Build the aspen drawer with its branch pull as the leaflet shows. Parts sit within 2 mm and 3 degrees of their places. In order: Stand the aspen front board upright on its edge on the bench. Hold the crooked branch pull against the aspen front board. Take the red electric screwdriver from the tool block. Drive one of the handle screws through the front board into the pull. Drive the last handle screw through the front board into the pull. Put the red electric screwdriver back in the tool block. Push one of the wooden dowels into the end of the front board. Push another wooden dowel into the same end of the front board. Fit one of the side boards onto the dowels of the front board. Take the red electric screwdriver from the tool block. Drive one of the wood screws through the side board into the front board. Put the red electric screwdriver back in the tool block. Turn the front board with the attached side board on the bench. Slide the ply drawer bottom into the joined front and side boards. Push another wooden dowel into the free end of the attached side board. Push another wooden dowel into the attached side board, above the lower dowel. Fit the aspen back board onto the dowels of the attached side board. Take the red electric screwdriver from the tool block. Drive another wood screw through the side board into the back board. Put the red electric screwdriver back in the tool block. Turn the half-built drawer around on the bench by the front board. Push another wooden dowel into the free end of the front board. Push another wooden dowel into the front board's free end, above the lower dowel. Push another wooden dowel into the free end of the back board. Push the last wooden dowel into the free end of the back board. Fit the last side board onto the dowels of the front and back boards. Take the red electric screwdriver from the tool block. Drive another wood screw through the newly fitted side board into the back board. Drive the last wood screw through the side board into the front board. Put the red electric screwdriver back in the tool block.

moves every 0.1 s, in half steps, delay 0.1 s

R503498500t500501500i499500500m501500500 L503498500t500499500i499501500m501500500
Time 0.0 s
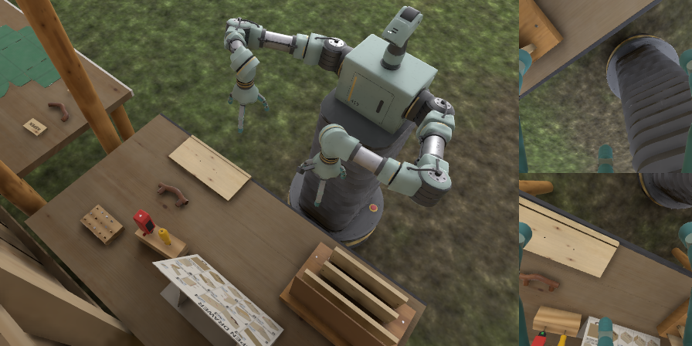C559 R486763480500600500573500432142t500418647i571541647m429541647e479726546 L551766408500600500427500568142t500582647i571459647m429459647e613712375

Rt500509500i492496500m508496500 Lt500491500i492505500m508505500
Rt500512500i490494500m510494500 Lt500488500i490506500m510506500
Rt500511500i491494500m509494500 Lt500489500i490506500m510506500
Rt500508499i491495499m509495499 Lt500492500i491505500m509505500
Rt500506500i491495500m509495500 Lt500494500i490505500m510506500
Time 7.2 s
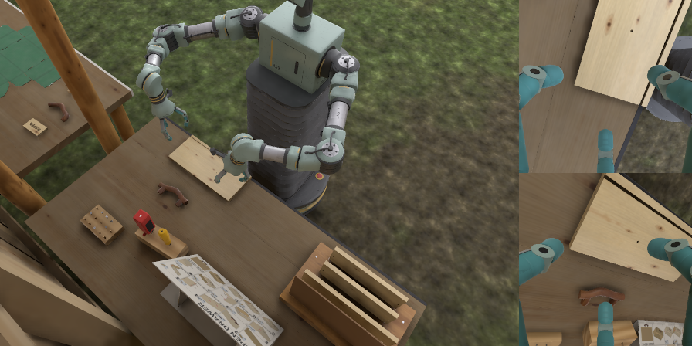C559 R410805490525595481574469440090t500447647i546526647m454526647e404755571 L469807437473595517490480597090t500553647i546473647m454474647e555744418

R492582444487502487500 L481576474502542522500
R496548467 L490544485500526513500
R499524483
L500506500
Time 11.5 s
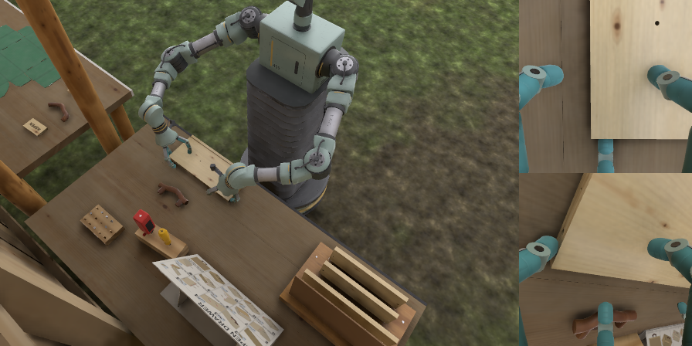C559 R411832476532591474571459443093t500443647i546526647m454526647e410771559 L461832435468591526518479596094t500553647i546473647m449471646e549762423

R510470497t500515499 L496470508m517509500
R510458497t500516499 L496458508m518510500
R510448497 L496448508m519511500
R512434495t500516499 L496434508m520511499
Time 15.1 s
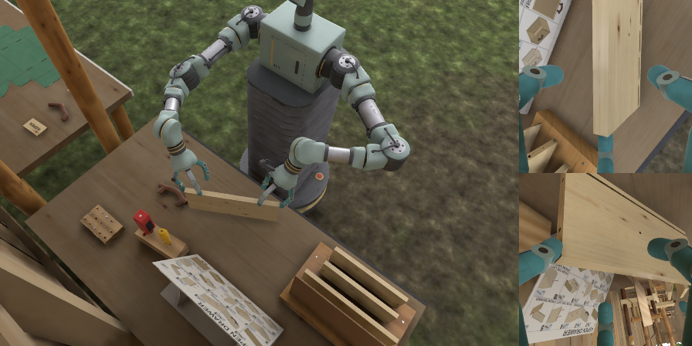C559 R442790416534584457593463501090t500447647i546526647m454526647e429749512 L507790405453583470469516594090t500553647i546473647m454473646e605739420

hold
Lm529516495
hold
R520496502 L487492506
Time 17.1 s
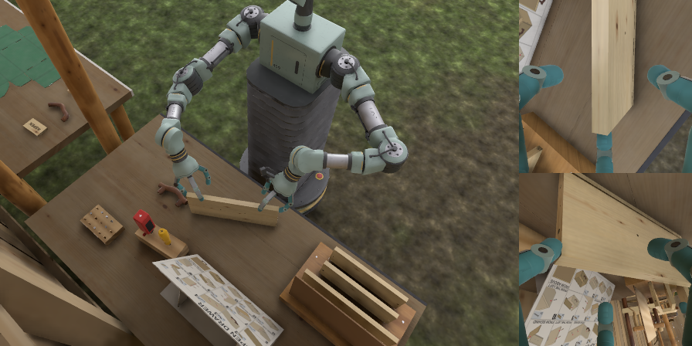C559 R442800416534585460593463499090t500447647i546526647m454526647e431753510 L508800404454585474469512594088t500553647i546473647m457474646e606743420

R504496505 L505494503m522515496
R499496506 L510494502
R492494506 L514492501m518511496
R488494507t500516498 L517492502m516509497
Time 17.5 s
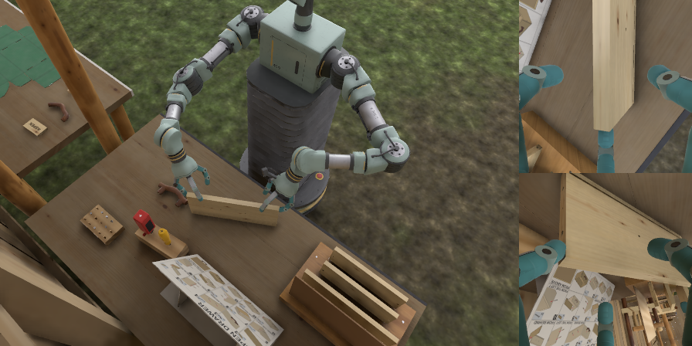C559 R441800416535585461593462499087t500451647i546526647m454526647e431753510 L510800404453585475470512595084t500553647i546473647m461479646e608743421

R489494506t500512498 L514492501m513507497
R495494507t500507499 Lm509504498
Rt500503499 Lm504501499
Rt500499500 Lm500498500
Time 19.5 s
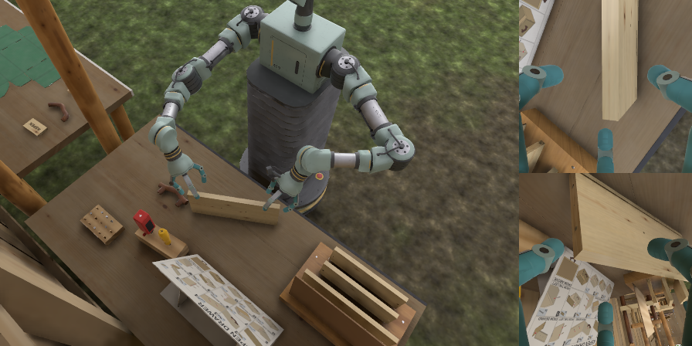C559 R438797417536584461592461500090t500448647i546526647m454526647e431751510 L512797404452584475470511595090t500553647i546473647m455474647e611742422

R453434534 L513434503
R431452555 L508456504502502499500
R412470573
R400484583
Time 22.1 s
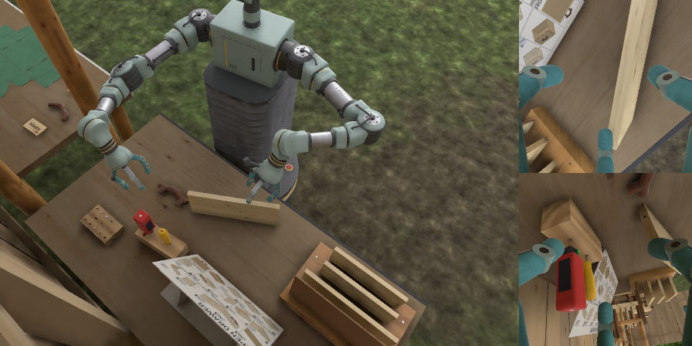C559 R388786417544584469590460519090t500448647i546526647m454526647e377745507 L495786406459585466452511587090t500553647i546473647m455474647e589737444

B516471520
B508484511
hold
hold
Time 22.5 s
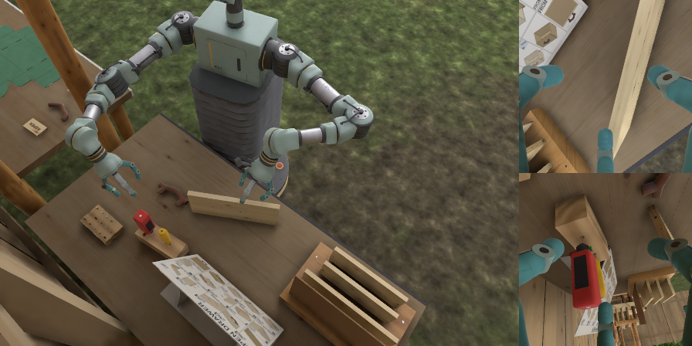C559 R383786412545584471589460523090t500448647i546526647m454526647e365745500 L490786406461585464448512585090t500553647i546473647m455474647e582737450

hold
hold
hold
hold
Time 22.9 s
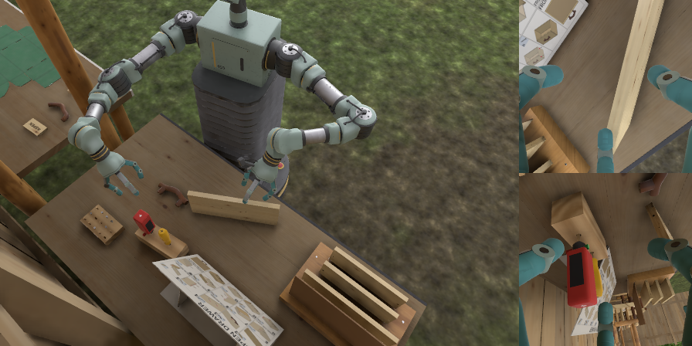C559 R385786412545585471589461523090t500448647i546526647m454526647e366745500 L492786406460584464448511585090t500553647i546473647m455474647e582737450

hold
hold
hold
hold
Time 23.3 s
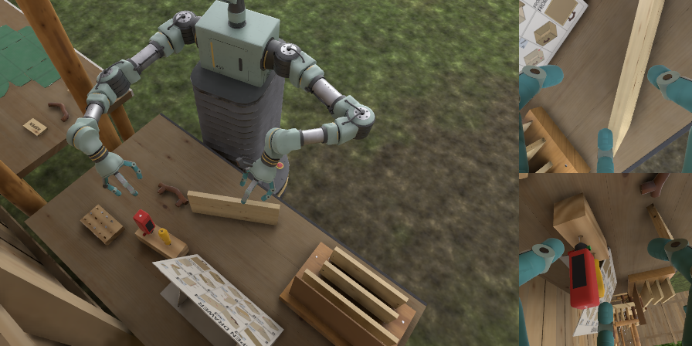C559 R384786412545584471589461523090t500448647i546526647m454526647e366745500 L491786406460585464448511585090t500553647i546473647m455474647e582737450

hold
hold
hold
hold
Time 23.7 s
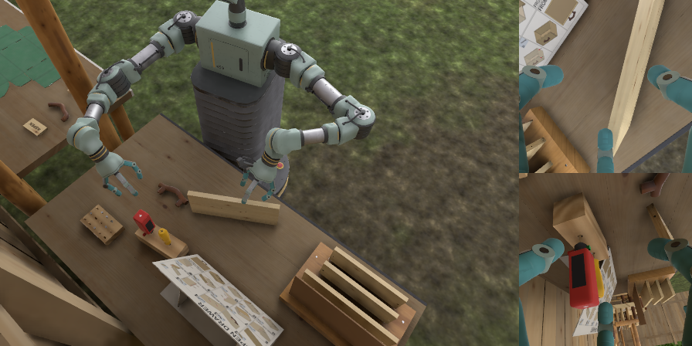C559 R384786412545584471589461523090t500448647i546526647m454526647e366745499 L491786406460585464448511585090t500553647i546473647m455474647e582737450

L487502515500506496500
L470508530503512492500
L439520553504526485500
L411530570505536478500
L389540583505546473500
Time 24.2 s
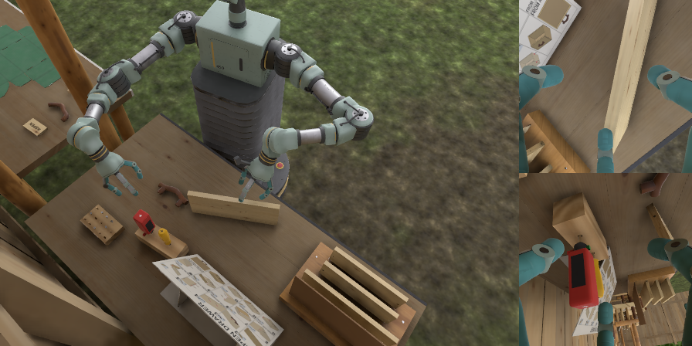C559 R384786412545585471589461523090t500448647i546526647m454526647e366745499 L488787409461586467453512587090t500553647i546473647m455474647e579737448

L375548587506550471500
L368556586506554471500
L365562581505556473500
L364566577504556476500
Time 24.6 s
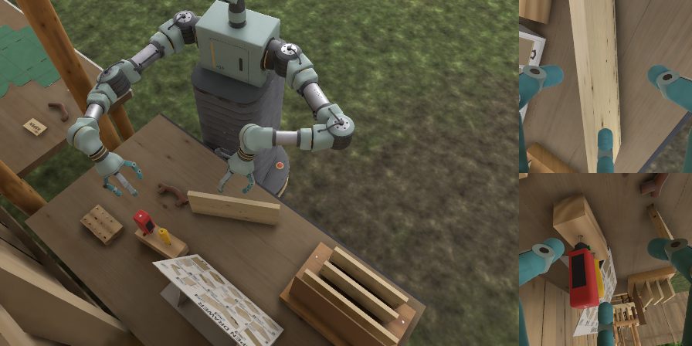C559 R384786412545585471589461523090t500448647i546526647m454526647e366745499 L471794421467592478477514596090t500553647i546473647m455474647e561736438

L362568573503556479500
L360570568503556479500
L359572562503556479500
L356574550503556479500
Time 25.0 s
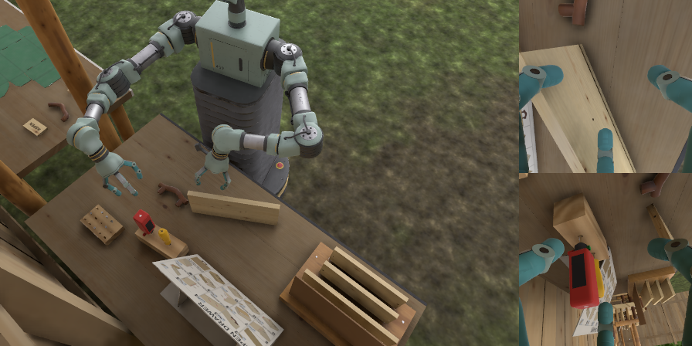C559 R384786412545584471589461523090t500448647i546526647m454526647e366745500 L451805432474596489507513599090t500553647i546473647m455474647e535739431

L356574537505556478500
L357574516504554476500
L363570500504552476500
L385558490504542480500
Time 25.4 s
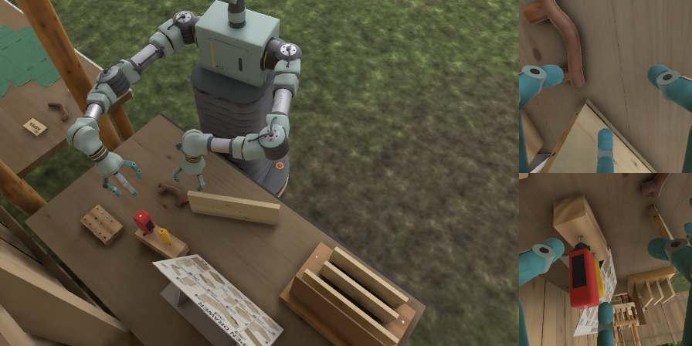C559 R384786412545584471589461523090t500448647i546526647m454526647e365745500 L429816439484599498537508593090t500553647i546473647m455474647e507742433

L413544488502532486500
L448524489501520493500
hold
hold
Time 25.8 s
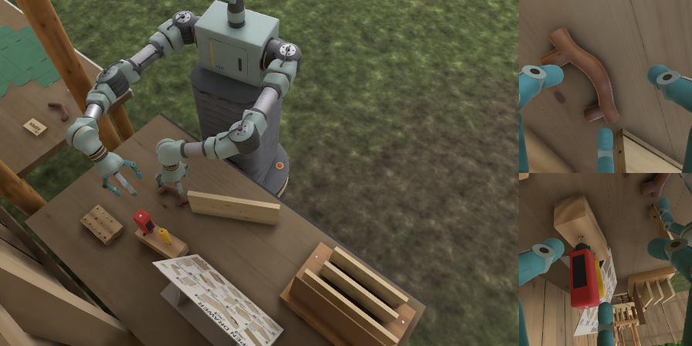C559 R384786412545584471589460523090t500448647i546526647m454526647e365745500 L414825437494600502554502584090t500553647i546473647m455474647e486746440

hold
L501498502500500500500
hold
hold
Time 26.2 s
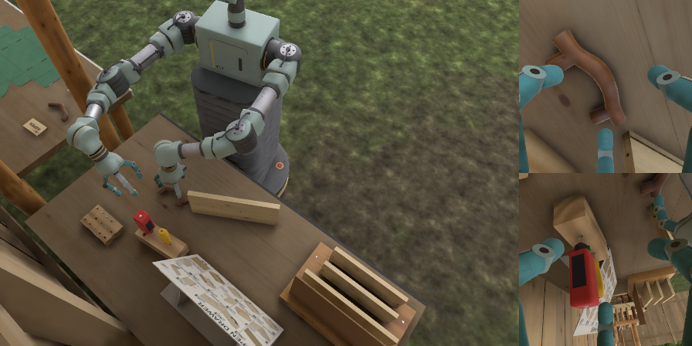C559 R384786412545584471589461523090t500448647i546526647m454526647e365745500 L413825437494600502556502583090t500553647i546473647m455474647e484746441

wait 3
L504496500
L506498499
hold
L506498499
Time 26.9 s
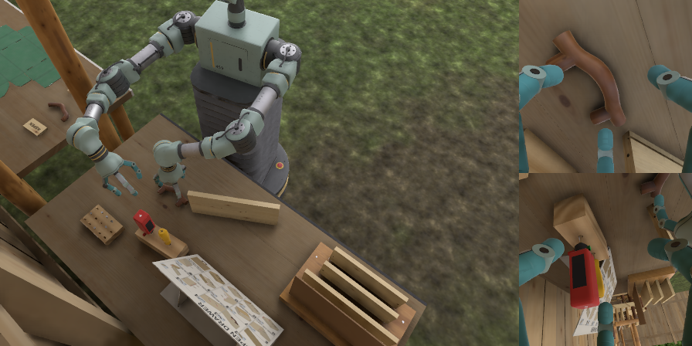C559 R384786412545584471589460523090t500448647i546526647m454526647e365745500 L413825437495600502556501583090t500553647i546473647m455474647e484746441

hold
hold
hold
L503496501t500492500i509495500m492496500
Lt500481500i513493501m486492501
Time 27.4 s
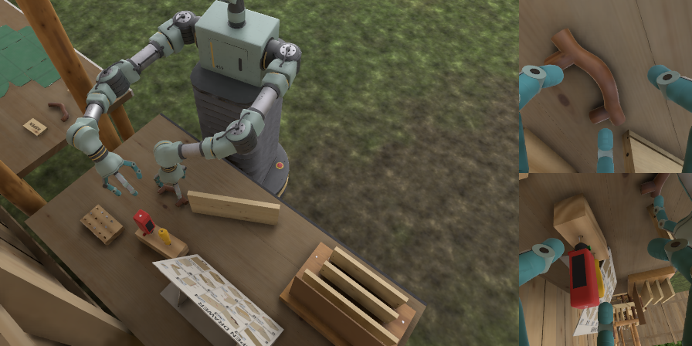C559 R384786412545584471589460523090t500448647i546526647m454526647e365745500 L413826436495600502556501583090t500553647i546473647m455474647e484746441

Li512493501m486492501
Li510494500m488493500
Li510494500m489493499
Li510494499m489494498
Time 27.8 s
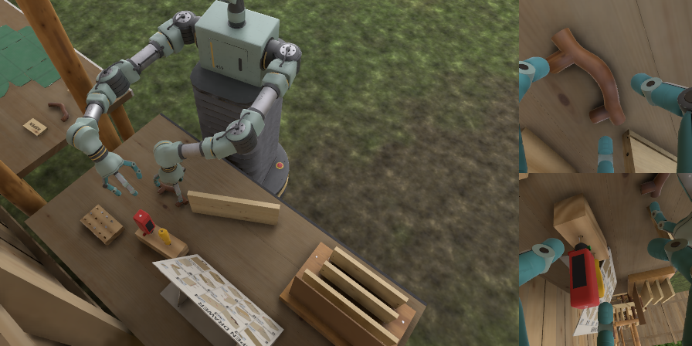C559 R384786412545584471589460523090t500448647i546526647m454526647e365745500 L413826436495600502556501583099t500535647i559466648m440466648e484746441

Li509494499m490494498
Li507496498m493496498
hold
hold
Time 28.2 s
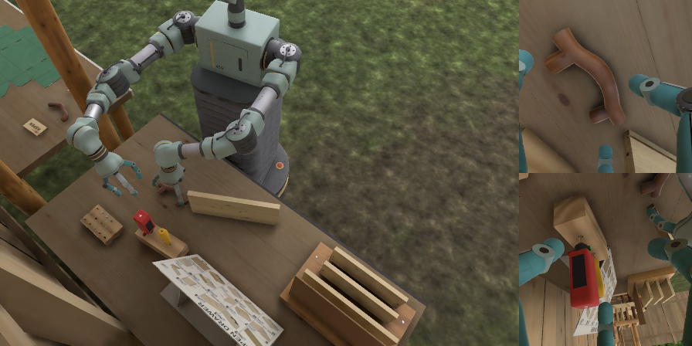C559 R384786412545584471589460523090t500448647i546526647m454526647e365745500 L413825436495600502556501583117t500534647i571459646m428458646e484746441

L502506504498500496500
L500514504497500493500
L498530505496500491500
L498542505496500491500
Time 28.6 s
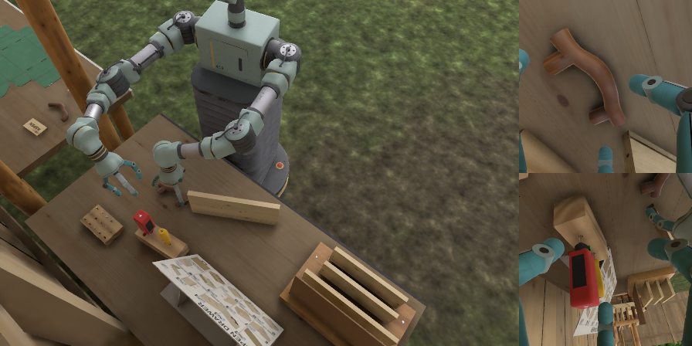C559 R384786412545584471589460523090t500448647i546526647m454526647e365745500 L413827437497600501556501583119t500534647i572458645m427458646e483747441

L502548504
L502548504
L503540501
L503532501
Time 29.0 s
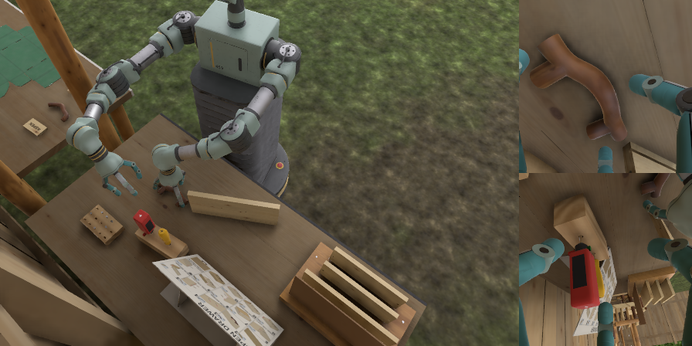C559 R384786412545584471589460523090t500448647i546526647m454526647e365745500 L413834437500600500556500583119t500534647i572458645m427458646e479750444

L503520501
L504512503
hold
hold
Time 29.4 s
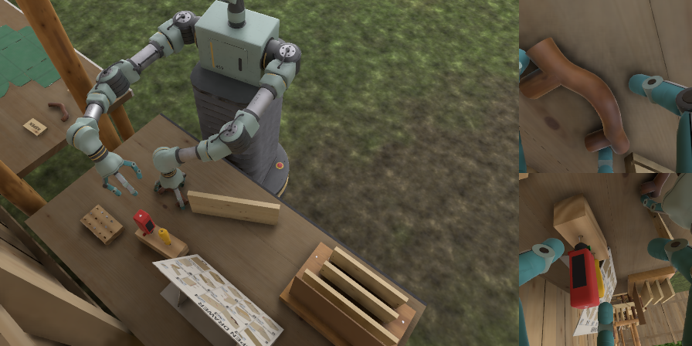C559 R384786412545584471589460523090t500448647i546526647m454526647e365745500 L413838437500600500556500583119t500534647i572458645m427458646e479753445

L503500501t500496497
Lt500491494
Lt500490492
Lt500500499
Lt500497504i492505501m507504501
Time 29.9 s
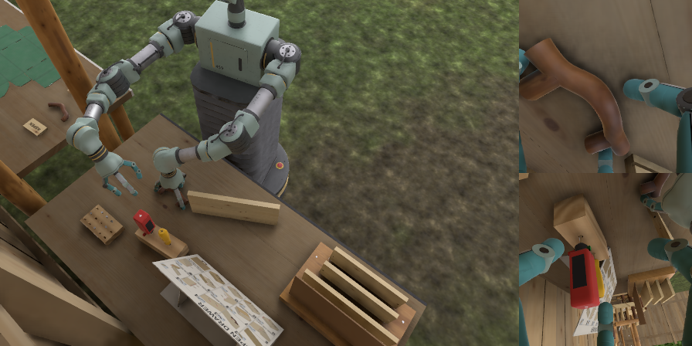C559 R384786412545584471589460523090t500448647i546526647m454526647e365745500 L412838437500600500556500583113t500526642i572458645m427458646e478754445

Lt500483505i485509504m514508504
Lt500475498i480511505m519511505
Lt500471491i477513503m519511503
Lt500467482i470516502m525514503
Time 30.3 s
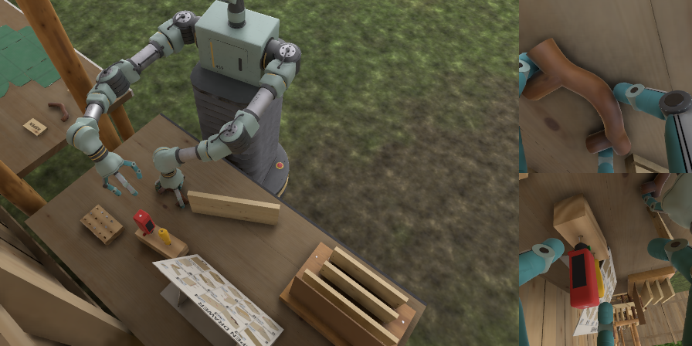C559 R384786412545584471589460523090t500448647i546526647m454526647e365745500 L412838437500600500556500583092t500513645i564464648m435463648e478754445

Lt500466477i468517502m528515503
Lt500468476i468517502
Li469520502m528521504
Lt500473478i469522502m529524504
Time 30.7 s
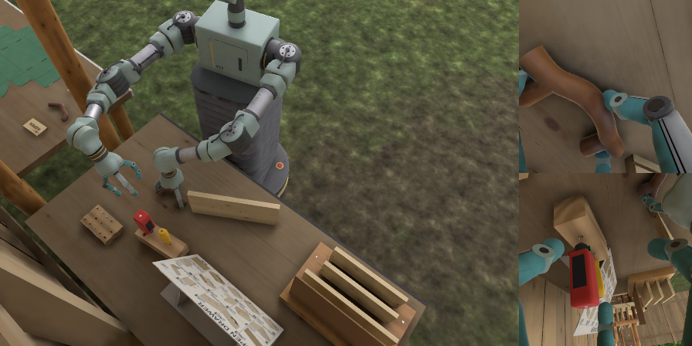C559 R384786412545584471589460523090t500448647i546526647m454526647e365745500 L412838437500600500556500583085t500503643i561460647m436458647e479754445

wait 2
L504490503
R504496505 L504478503
R513496509499494494500 L503460501
R526494519500486487500 L504444503
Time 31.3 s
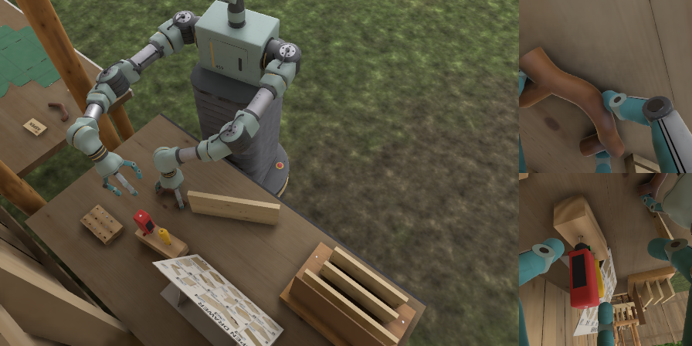C559 R384786412545584471589460523090t500448647i546526647m454526647e365745500 L413837437500600500556500583085t500503643i561460647m436459647e479753445

R546490532498474472500 L512428512501500502500
R565486545499464461500 L523414525500502504500
R579484556499456450500 L545400541
R585482564499450445500 L567390553499502507500e579434456
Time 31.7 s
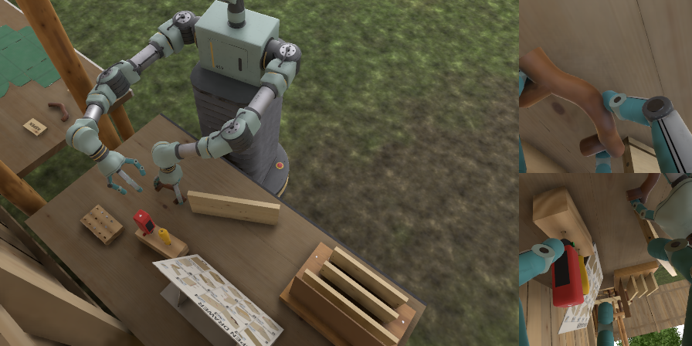C559 R389785416556579476582452532090t500447647i546526647m454526647e365746500 L413829438499600500556501583085t500503643i560460647m436459647e481747443

R588478569499450441500e518522487 L592386550495500504500e594426456
R583474574500450438500e526530481 L608386538495500503500
R578470576503452437500e533534480 L622392511492498497500
R572468579504454434500e535540479 L630400485491496495500
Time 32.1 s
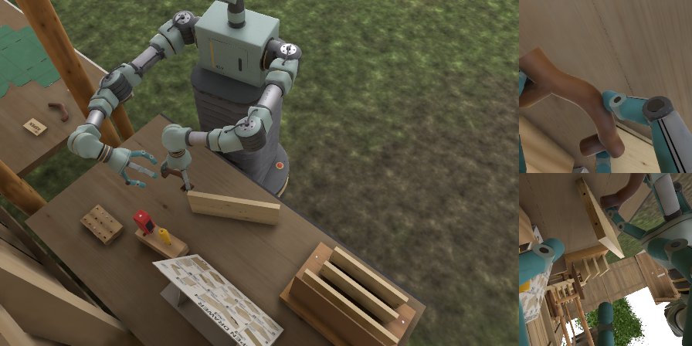C559 R402782426580559493554432549090t500447647i546527647m454527647e366750500 L424813445496600498557504582085t500503643i560460647m436459647e494736436

R566466580508456432500 L634412457495496494500
R560464580510458431500 L635424435498496492500
R551464580514462431500 L629436417504498494500
R542462580516464431500 L621448410507500497500
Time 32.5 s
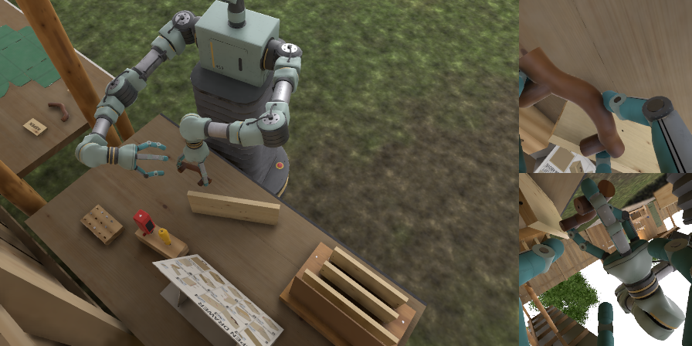C559 R412777437595528515516418555090t500447647i546527647m454527647e370757498 L443799440499600494555506583085t500503643i560460647m436459647e512724432

R533462580521468431500 L599462418510502498500
R526460579524470429500 L576474436509502500500
R518462576529474429500 L546484461506502499500
R507462572531476430500 L524492480
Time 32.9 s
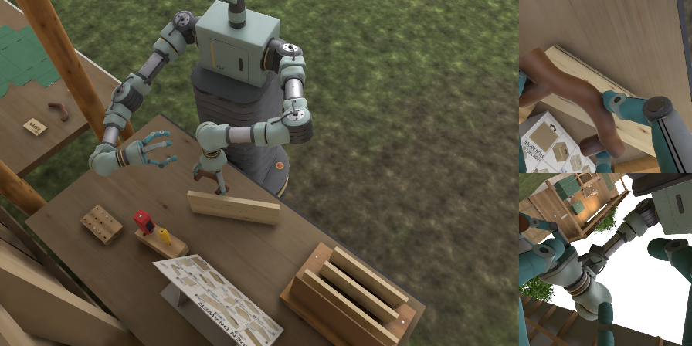C559 R417770449594492533477415547090t500447647i546527647m454527647e373765499 L459792428500600498556501583085t500503643i560460647m435459647e529719432

R498464567534480431500
R491466562539482433500
R484470551543488436500
R477474541548492438500
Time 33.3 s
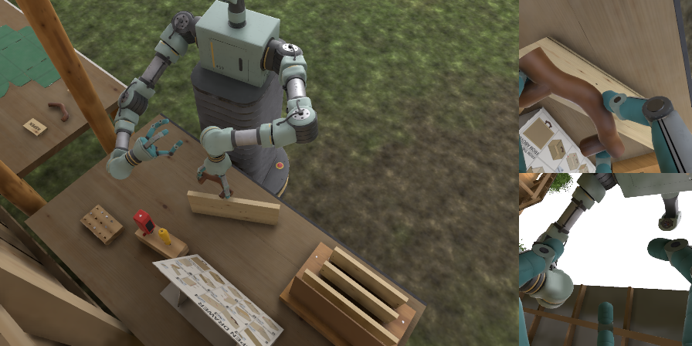C559 R417764458580454538443423528090t500447647i546527647m454527647e374778506 L462792425500600500556500583085t500503643i560460647m435459647e531719432

R472476529552496441500
R466480518554500441500
R464486504559506446500
R463494491562510449500
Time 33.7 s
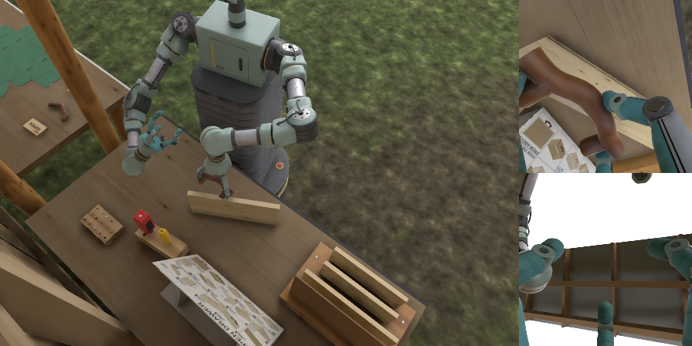C559 R413760463560424525421440509090t500447647i546527647m454527647e373791517 L462792425500600500556500583085t500503643i560460647m435459647e531719432

R464502475564514452500
R465510463567516455500
R470518450567520460500
R474524439569524463500
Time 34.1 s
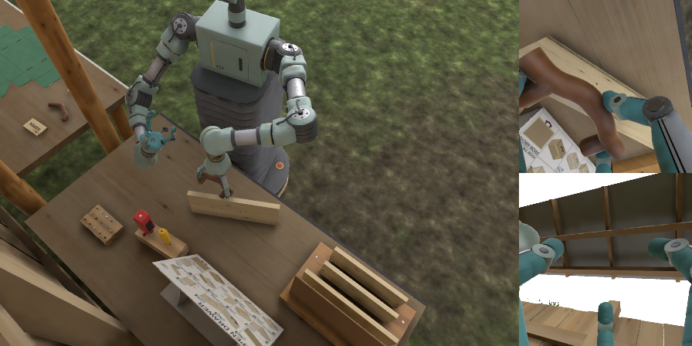C559 R407760459539408495408461498090t500447647i546527647m454527647e370797530 L462792425500600500556500583085t500503643i560460647m435459647e531719432

R478532429569528468500e494516543
R483540422571528471500
R486548414571530473500
R493554409571530473500
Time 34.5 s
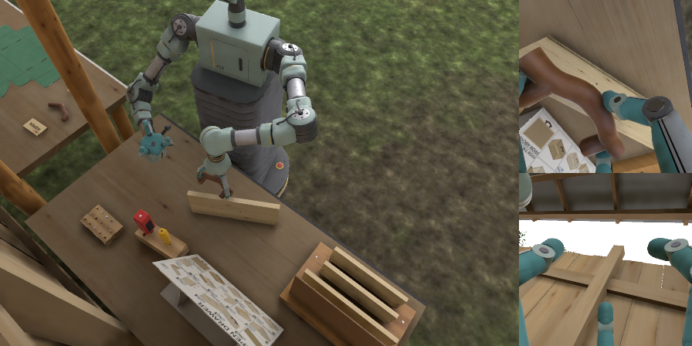C559 R403764448519411459402479500090t500447647i546527647m454527647e369800537 L462792425500600500556500583085t500503643i560460647m435459647e531719432

R497560404570532476500
R504566401570532476500
R510572398571532478500e570542480
R516578398570532476500e584542467
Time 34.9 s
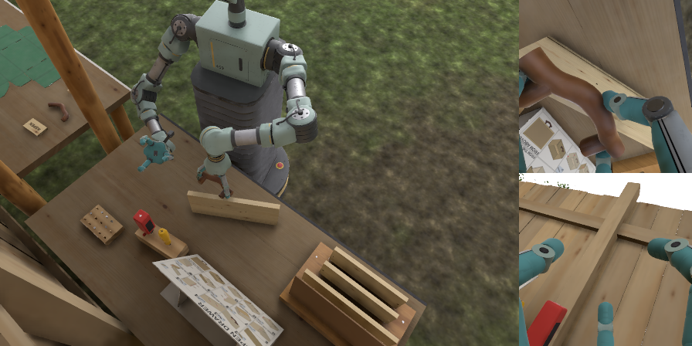C559 R401773433499430429401490511090t500447647i546527647m454527647e373805539 L462792425500600500556500583085t500503643i560460647m435459647e531719432

R521580398570530476500
R525586398570528474500
R528586399570526474500
R530586404567524473500
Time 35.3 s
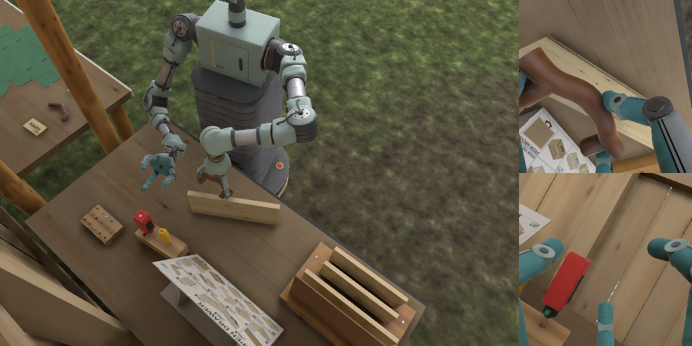C559 R402786417479460411403496525090t500447647i546527647m454527647e386811534 L462792425500600500556500583085t500503643i560460647m435459647e531719432

R529574420557518476500
R526558442543514480500
R517538466529508486500
hold
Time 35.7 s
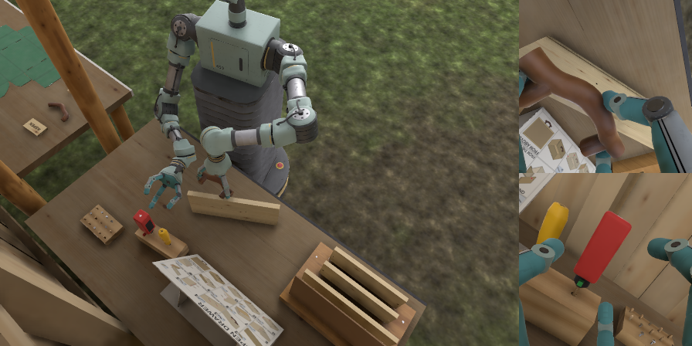C559 R406799404466492406406499534090t500447647i546527647m454527647e398811523 L462792425500600500556500583085t500503643i560460647m435459647e531719432

hold
hold
hold
hold
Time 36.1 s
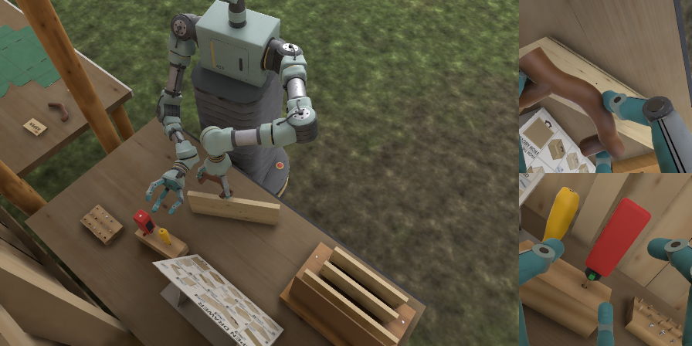C559 R407802401464500407407500536090t500447647i546527647m454527647e400810520 L462792425500600500556500583085t500503643i560460647m435459647e531719432

hold
hold
R500496500 L497496504
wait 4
Rt500519499i515509500m485509500
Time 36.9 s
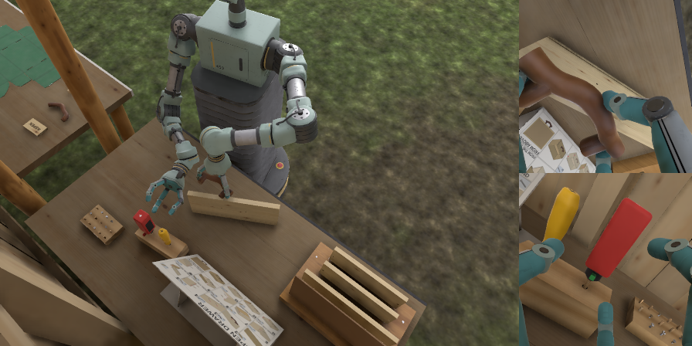C559 R407802401464500407407500536090t500447647i546527647m454527647e400810520 L462792425500600500556500583085t500503643i560460647m435459647e531719432

Rt500519500m488507502
Ri515509499m489506501
Ri512507499m491505500
R499496503i511506499m490506500
